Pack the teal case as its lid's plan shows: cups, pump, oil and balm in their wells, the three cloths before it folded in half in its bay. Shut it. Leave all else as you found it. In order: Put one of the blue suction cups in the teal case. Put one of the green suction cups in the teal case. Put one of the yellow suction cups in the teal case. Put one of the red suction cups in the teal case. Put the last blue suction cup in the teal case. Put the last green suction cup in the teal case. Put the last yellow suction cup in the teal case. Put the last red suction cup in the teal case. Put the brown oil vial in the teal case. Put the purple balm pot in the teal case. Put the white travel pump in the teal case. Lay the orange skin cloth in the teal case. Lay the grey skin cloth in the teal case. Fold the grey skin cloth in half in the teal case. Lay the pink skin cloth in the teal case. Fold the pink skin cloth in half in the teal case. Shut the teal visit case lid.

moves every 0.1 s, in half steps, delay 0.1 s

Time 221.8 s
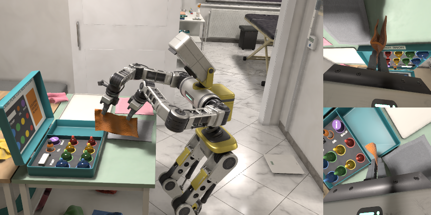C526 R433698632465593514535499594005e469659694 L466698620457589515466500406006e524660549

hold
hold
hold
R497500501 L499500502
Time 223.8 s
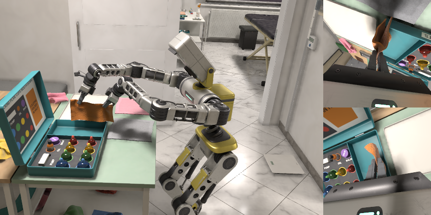C526 R391697660456590496508508599005e468663709 L427697657443577530493531405006e505666586

R452500530498490506500 L456496546513488505500
R457500527496492505500 L460496541513488505500
R462498523497492503500 L464498536511490504500
R468500519499494504500 L472502531507492505500
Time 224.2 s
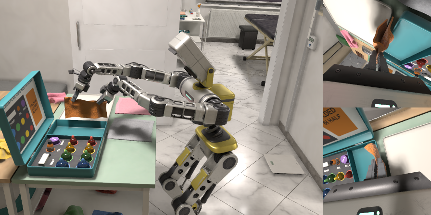C526 R383697666454589492502510599005e468664708 L419697664439573531499538407006e504667596

R480516508499496504500 L485516518
R493532502499498504500 L495530509
R498540499 L501538503500500500500
R499538497501500504500 L503536503
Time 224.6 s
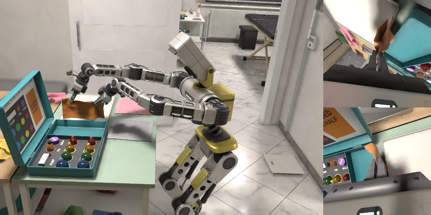C526 R380703668453588490499511599005e468667708 L415703668437571530500539408006e504670603

R499524496 L504524501
hold
hold
hold
